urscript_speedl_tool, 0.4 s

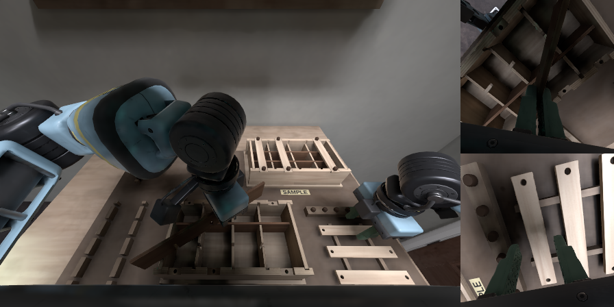R 336 421 154, 0 100 0, 0 0 -100, 42. L -21 316 144, 0 100 1, -54 0 84, 5. Base. Head 0 45. Camera 1370, 0 71 71, 100 0 0

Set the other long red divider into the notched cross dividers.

speedl(in_tool([0.000, 0.000, 0.000, 0.00, 0.00, 0.00]), a=5) # right
rq_move(158) # right
speedl(in_tool([-0.044, -0.110, 0.012, 0.00, 0.01, 1.04]), a=5) # left
rq_move(255) # left
set_base([0.000, 0.000, 0.000])
set_head([0.00, 0.00])
